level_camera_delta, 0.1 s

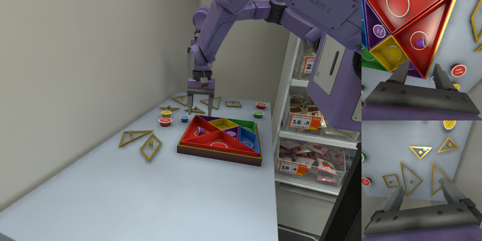R 95 149 998, 0 100 0, -100 -1 10, 94. L 76 273 709, 0 100 0, -98 0 20, 63. Base. Camera 355, 1 40 92, 100 -1 0

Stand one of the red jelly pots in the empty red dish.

R494504502500500500500 L494504502500500499500 B543500500
